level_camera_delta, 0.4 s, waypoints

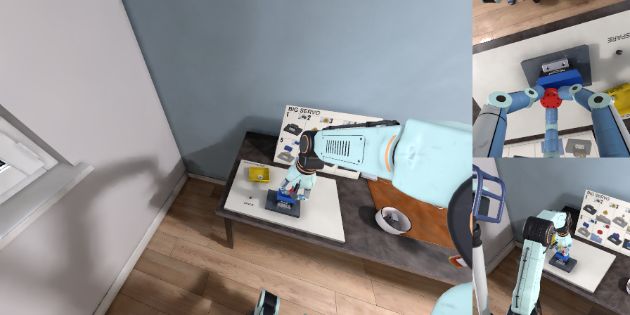R 215 534 308, 0 100 0, -49 0 87, 23, tips 0 -19 146, 16 10 146, -17 11 146. Base. Camera 664, 0 74 68, 100 0 0

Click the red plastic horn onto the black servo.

R500509500500500500485t500527484i469482476m532481476 B500500500
